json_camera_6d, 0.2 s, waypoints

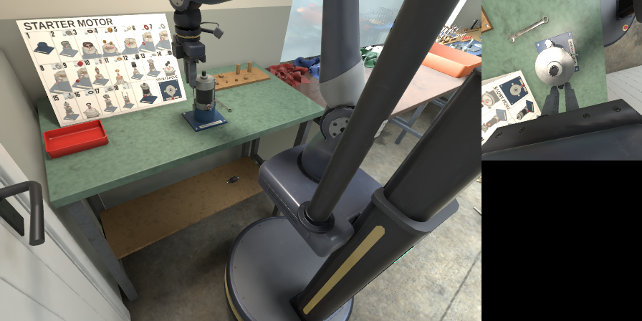R -153 -246 748, -9 72 69, 56 61 -57, 14. Base. Camera 1353, 9 -72 -69
{"arm": {"position": [-0.153, -0.246, 0.748], "rotation": [0.824, -0.336, 0.456, 0.559, 0.606, -0.566], "gripper": 0.014}, "base": [0.000, 0.000, 0.000]}

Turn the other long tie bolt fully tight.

{"arm": {"position": [-0.151, -0.244, 0.747], "rotation": [0.576, -0.522, 0.630, 0.813, 0.450, -0.371], "gripper": 0.024}, "base": [0.000, 0.000, 0.000]}
